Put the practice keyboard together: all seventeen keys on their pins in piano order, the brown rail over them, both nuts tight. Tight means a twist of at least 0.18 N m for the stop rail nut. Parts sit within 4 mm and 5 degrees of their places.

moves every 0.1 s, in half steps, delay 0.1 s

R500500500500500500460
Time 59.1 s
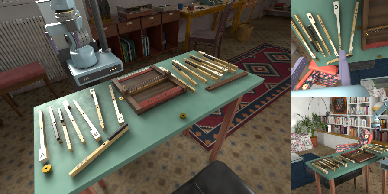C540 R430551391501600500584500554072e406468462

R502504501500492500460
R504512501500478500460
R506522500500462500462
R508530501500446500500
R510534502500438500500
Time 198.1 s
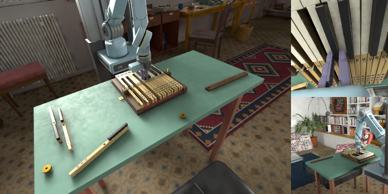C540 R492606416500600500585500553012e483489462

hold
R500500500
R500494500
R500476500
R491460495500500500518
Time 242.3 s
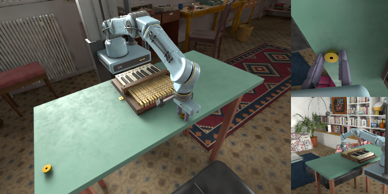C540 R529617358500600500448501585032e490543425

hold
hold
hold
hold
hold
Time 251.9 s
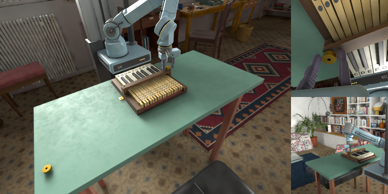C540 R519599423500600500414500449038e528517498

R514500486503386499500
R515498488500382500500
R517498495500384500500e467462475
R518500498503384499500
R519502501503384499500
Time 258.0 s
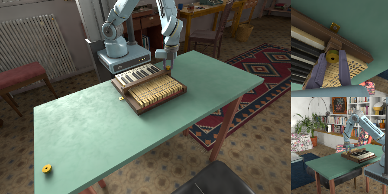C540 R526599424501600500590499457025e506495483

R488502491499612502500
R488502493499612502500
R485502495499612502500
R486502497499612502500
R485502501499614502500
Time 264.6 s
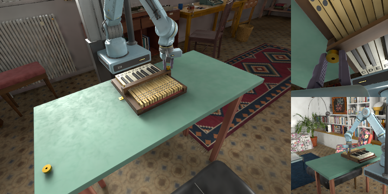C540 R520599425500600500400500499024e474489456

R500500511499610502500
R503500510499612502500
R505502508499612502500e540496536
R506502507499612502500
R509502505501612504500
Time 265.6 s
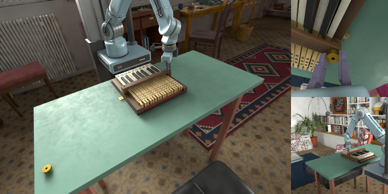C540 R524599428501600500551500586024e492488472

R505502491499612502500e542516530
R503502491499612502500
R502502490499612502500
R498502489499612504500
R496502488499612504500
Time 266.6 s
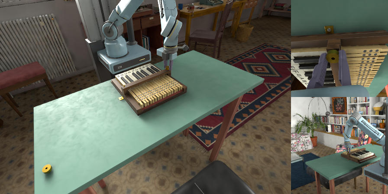C540 R524599422500600500547500412024e513500487

R486502497499612502500
R485502499499612502500
R487502502499612502500
R486502503499614502500
R487502506499612502500
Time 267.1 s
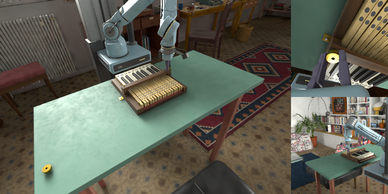C540 R521599423501600500446501416024e523510495

R489502507499612502500
R491502507499608502500e540560532
R493502506499590502500e533554525
R496502505499564504514
R497500501499534502500
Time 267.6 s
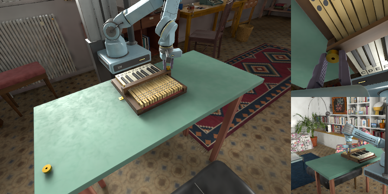C540 R520599424501600500401501487028e531523501

R497502501499512502500
hold
hold
hold
R494500498500490500500
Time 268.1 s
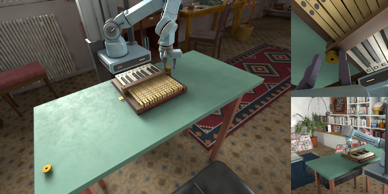C540 R519600425500600500400500492038e532524502

R491500497500478500500
R494500493500462500500
R501500492503444499500
R504500489503418499500
R507498486500396500500
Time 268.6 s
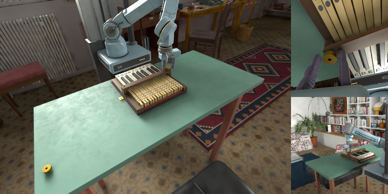C540 R519600423500600500414500450038e528517497

R513498488500384500500
R517500489502382501500
R517500494503384499500
R518500498501384498500
R516498502501384498500
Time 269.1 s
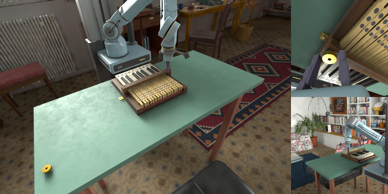C540 R523600420500600500505500400038e517504489

R518500504502384501500
R516500508502384501500e469474480
R514500514500384500500
R511500517501384498500
R506500517503384499500
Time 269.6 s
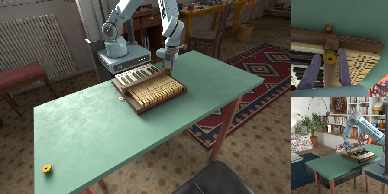C540 R527600423500600500591500459038e507496482

R502500518502382501500
R499500519500382500500
R496500518501384498500
R492500516502384501500
R486498514502384501500e465484479
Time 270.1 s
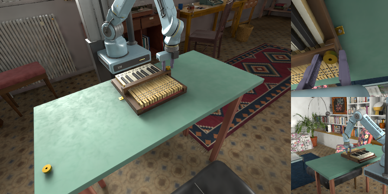C540 R526600428500600500577500563038e497490475

R485500512501384498500e463486478
R483500506501384498500
R482500504500384500500
R483498500501384498500
R482500496503384499500
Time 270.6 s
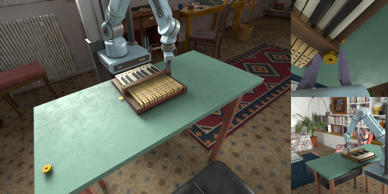C540 R521599429500600500469500595038e486487468

R482500491502382501500
R485500488501384498500
R490500486501384498500
R492500482501384498500e469506467
R497500484501384498500
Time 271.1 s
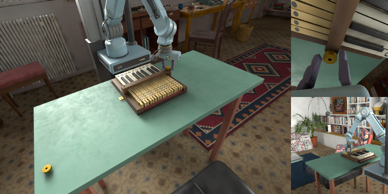C540 R518599426500600500401500516038e476487458

R500500483501388498500
R502500484500408500500
R504500489500432500500
R507500498500454500500
R510500502500472500484
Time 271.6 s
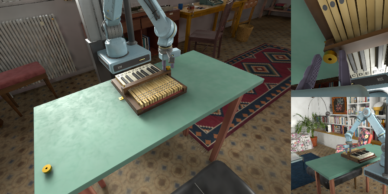C540 R519599423500600500413500451038e471490451

R509500503500486500500
hold
hold
hold
R500500500502502501492
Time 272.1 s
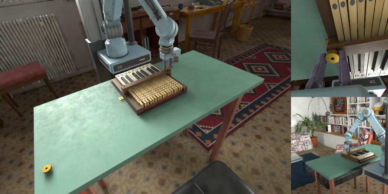C540 R520599423500600499416500446026e471490451

hold
hold
hold
hold
R499500502500522500500
R498500506500550500500
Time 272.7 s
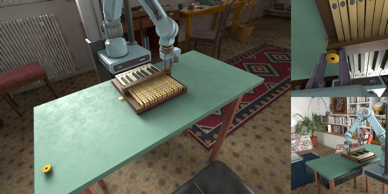C540 R520599424500600500410500456025e471490451

R499500508500580500500
R498502510498602499500
R500502511497610501500
R502502511499612502500e536492536
R505502510499612502500e538494537
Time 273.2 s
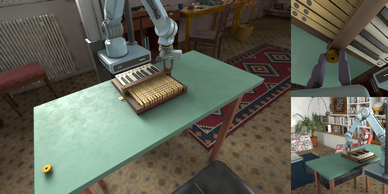C540 R520599427501600500413500550025e478488459

R507502509499612502500e536498535
R509502505499612502500e537500533
R509502503499612502500
R510502502501612503500
R511502500499608502500
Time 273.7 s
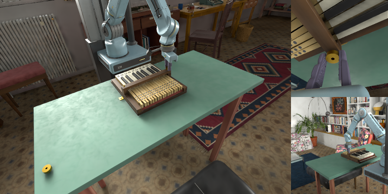C540 R522599428500600500489500599025e487487468

R509502499499582502504
R507502498500554500500
R500500500500494500500
hold
hold
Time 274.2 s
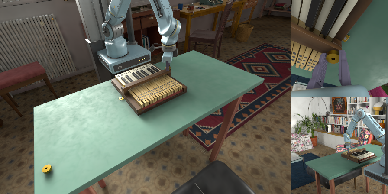C540 R523599428500600500519500598024e490488470

hold
hold
R498500499500498500490
hold
hold
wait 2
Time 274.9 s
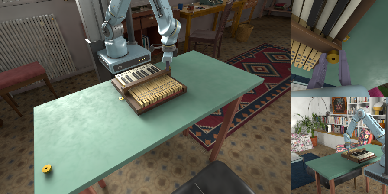C540 R523599428500600500519500598023e489488470

R500500500500506500500
R500500500500514500500
R502500501500520500500
R503500499500522500500
hold
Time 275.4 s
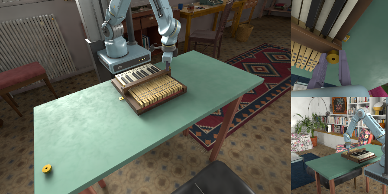C540 R523599428500600500527500596024e490488471

R500500500500508500500
hold
hold
R500500500500504500510
R500500500500504500508
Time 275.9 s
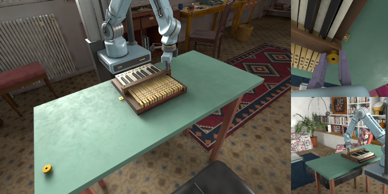C540 R523599428500600500530500595025e490488471

hold
hold
R499490497
R499470497
R490460479500502500500
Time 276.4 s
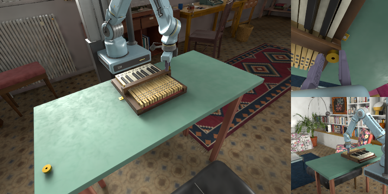C540 R523597428500600500532500595032e489487472

R474470444500508500500
R463488416500512500500
R458500406500512500500
R453506402500512500500
R454510400500512500500
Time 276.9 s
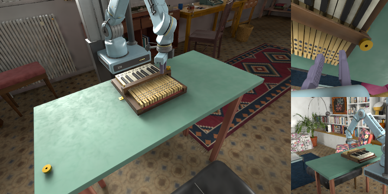C540 R512594404500600500542500591032e485490461

R454512400500514500500
R455514403498514499500
R455514403498514499500e491544443
R455514403500512500500
R455514403500512500500
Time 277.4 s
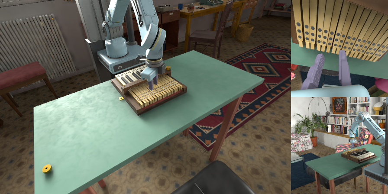C540 R501597380500600500552500586032e482501445

R453514402500514500500
R457516403500514500500
R457520408498512499500
R462526422498510499500
R475532446500508500500
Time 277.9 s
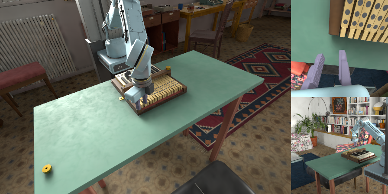C540 R489602355500600500561500579032e475519429

R486532467
R492522482498502499500
R496510492498502499500
hold
hold
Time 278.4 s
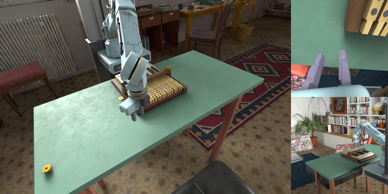C540 R487607350500600500563500578032e474525425

hold
hold
R500500500 B500495500
B500486500
B499475500
B499465500
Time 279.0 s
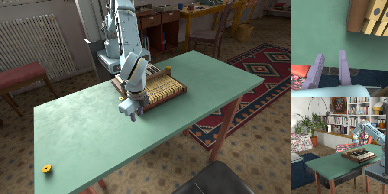C540 R484607348500600500563500578032e470525422

B500457499
B499449499
B499443499
B499438500
B499436500
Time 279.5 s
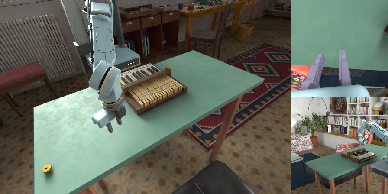C540 R461606334500600500563500577032e445525407

B500435500
B499436499
B499438499
B500443499
B499449500
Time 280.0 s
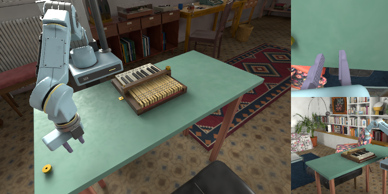C540 R431606316500600500564500577032e416525389

B499456500
B500465500
B500475500
B500485500
hold
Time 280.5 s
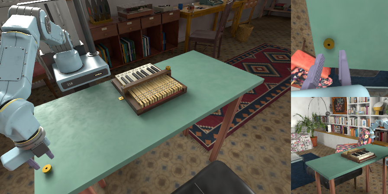C540 R415607306500600500563500577032e401525380

hold
hold
hold
hold
hold
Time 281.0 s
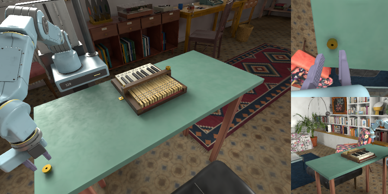C540 R414607305500600500564500577032e402525380

R498512499
R496524501
R496534501
R498536499
R500534500
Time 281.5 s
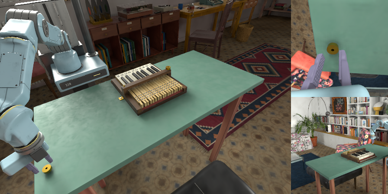C540 R414613305500600500564500577032e401528378

R500528500
R499518502
R500510500
R500504500
R500502500500502500468
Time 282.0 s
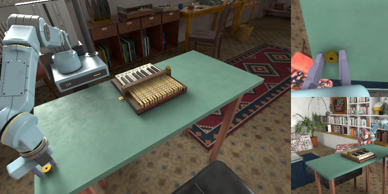C540 R414618305500600500563500577032e402530377

hold
hold
hold
hold
hold
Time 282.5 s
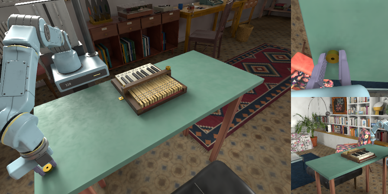C540 R414618305500600500564500577025e402530377

R500496500
R500478500
R501456503500496500500
R511444521500478500500
R526444546500456500500
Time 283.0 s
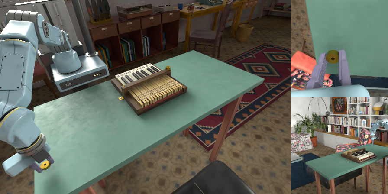C540 R415610307500600500559500581025e401525380

R539458568500434500500
R546474583500418500500
R551482589500412500500
R550482591500410500500
R549484588502412501500
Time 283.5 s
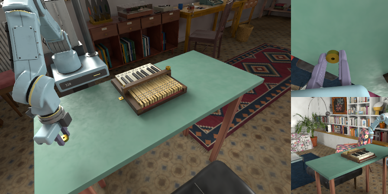C540 R427602329500600499489501599025e402506392

R550484591502412501500
R550482591501412498500
R550482591501410498500
R549482588500412500500e503466537
R551484589502412501500e506470536
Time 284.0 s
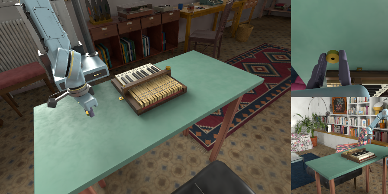C540 R440598353500600499419500558025e401495402

R550484591502412501500e503474533
R548484590503412499500e502478530
R549482588501412498500e502480529
R549484588500414500500
R548486586500416500500
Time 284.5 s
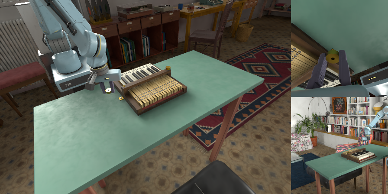C540 R453594378500600499402500479025e402489411

R544492582502420501500
R534504564503438499500
R525514543503458499500
R514516520500478500500
R504512508
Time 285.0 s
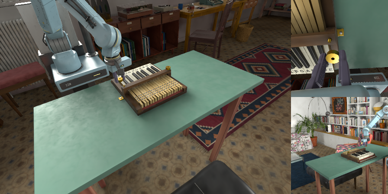C540 R462595393500600500425500434025e405489412

R499508502
hold
hold
hold
R501498496
R505500493
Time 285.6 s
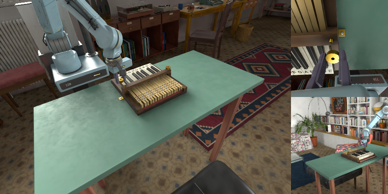C540 R462596393500600500425500434025e406490412

R507500492
R508500490
R508500490501500498500
R505502491
R505500491
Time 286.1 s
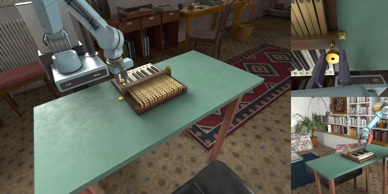C540 R464596391500600500425500434025e407491411

R507500492
R508500490
R505502493
R504504495
R503506497
